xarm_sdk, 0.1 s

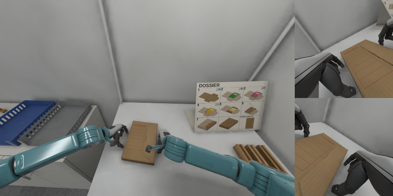R 415 -61 877, 4 17 -98, 99 -15 1, 47, tips 15 4 123, 15 89 124, 6 44 74. L 443 131 876, -4 -34 -94, -99 14 -1, 47, tips 15 -4 123, 15 -89 124, 6 -43 74. Base. Camera 138 1 1421, 77 1 -64, 1 -100 0
right.set_servo_cartesian([415.2, -60.8, 876.8, 179.4, -10.0, 81.5])
right.set_gripper_position(419)
right.move_thumb(15.2, 4.0, 123.4)
right.move_index(14.8, 89.2, 124.0)
right.move_middle(6.4, 43.6, 74.1)
left.set_servo_cartesian([442.9, 131.3, 875.7, -179.3, -20.2, -98.2])
left.set_gripper_position(416)
left.move_thumb(15.0, -4.1, 123.5)
left.move_index(15.3, -89.0, 124.0)
left.move_middle(6.0, -43.2, 74.0)
base.move(0.0, 0.0, 0.0)

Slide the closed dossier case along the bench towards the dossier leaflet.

right.set_servo_cartesian([416.2, -55.8, 867.8, 179.3, -10.0, 81.7])
right.move_thumb(14.9, 4.5, 123.0)
right.move_middle(6.4, 43.6, 74.2)
left.set_servo_cartesian([442.0, 126.3, 865.7, -179.2, -20.1, -98.3])
left.set_gripper_position(419)
left.move_thumb(14.9, -3.8, 123.1)
left.move_index(15.1, -89.5, 124.6)
left.move_middle(6.1, -43.3, 73.8)
base.move(-0.1, 0.1, 0.0)
